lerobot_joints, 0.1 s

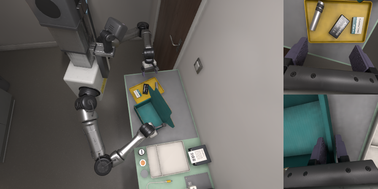R joints 47 61 -53 119 -114 73 15, 492 -276 74, 34 25 -90, 59 -81 0, 23. L joints 74 50 -66 133 -97 84 18, 404 139 183, 17 -33 -93, -89 -45 0, 94. Torso joints 483. Base. Camera 370 -533 1220, 0 42 -91, 99 13 6
{"right_j1.pos": 47.5, "right_j2.pos": 61.1, "right_j3.pos": -53.1, "right_j4.pos": 118.9, "right_j5.pos": -113.7, "right_j6.pos": 73.0, "right_j7.pos": 14.5, "right_grip.pos": 25, "left_j1.pos": 73.7, "left_j2.pos": 49.9, "left_j3.pos": -66.4, "left_j4.pos": 133.4, "left_j5.pos": -96.8, "left_j6.pos": 84.3, "left_j7.pos": 17.6, "left_grip.pos": 100, "t1.pos": 482.8, "forward.pos": 0.0, "left.pos": 0.0, "turn_left.pos": 0.0}

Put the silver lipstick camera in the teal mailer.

{"right_j1.pos": 46.8, "right_j2.pos": 61.0, "right_j3.pos": -53.3, "right_j4.pos": 118.6, "right_j5.pos": -114.4, "right_j6.pos": 72.2, "right_j7.pos": 14.4, "right_grip.pos": 20, "left_j1.pos": 73.7, "left_j2.pos": 49.9, "left_j3.pos": -66.4, "left_j4.pos": 133.4, "left_j5.pos": -96.8, "left_j6.pos": 84.3, "left_j7.pos": 17.7, "left_grip.pos": 100, "t1.pos": 482.8, "forward.pos": 0.0, "left.pos": 0.1, "turn_left.pos": 0.0}
